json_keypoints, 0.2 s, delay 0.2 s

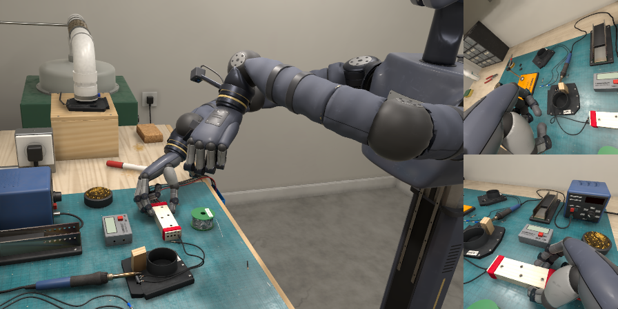R 671 -85 23, -2 59 -81, 100 4 0, 33, tips 15 22 125, 24 70 126, 6 71 126, -10 40 66, -22 39 60. L 621 54 171, -1 0 -100, -79 -61 1, 4, tips 18 -32 105, 18 -60 107, 6 -43 74, -10 -40 66, -22 -40 59. Camera 860 745 533, -36 -85 -39, -93 35 9
{"right": {"points": [673.6, -155.3, 119.8, 644.2, -86.1, 22.6, 697.3, -83.8, 22.6], "thumb": [15.3, 22.0, 124.6], "index": [23.7, 69.8, 125.7], "middle": [5.9, 70.6, 125.7], "ring": [-10.1, 40.3, 65.9], "little": [-21.6, 39.0, 59.5]}, "left": {"points": [622.2, 53.3, 290.9, 611.4, 46.2, 171.0, 630.5, 61.0, 170.9], "thumb": [17.8, -32.5, 105.5], "index": [18.3, -60.0, 106.8], "middle": [6.2, -43.4, 73.9], "ring": [-10.0, -40.4, 65.7], "little": [-21.5, -39.7, 59.0]}}

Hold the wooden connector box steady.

{"right": {"points": [681.3, -163.3, 119.0, 661.9, -93.4, 21.8, 696.7, -92.5, 21.8], "thumb": [18.3, 57.0, 111.3], "index": [21.5, 51.2, 120.0], "middle": [6.0, 53.0, 118.3], "ring": [-10.1, 40.3, 61.3], "little": [-20.5, 40.0, 56.2]}, "left": {"points": [643.4, 31.3, 220.8, 636.2, 20.2, 100.9, 651.0, 41.7, 100.8], "thumb": [16.9, -31.9, 106.5], "index": [17.6, -62.1, 107.7], "middle": [6.2, -42.8, 73.5], "ring": [-9.3, -40.4, 65.4], "little": [-21.3, -39.8, 59.4]}}
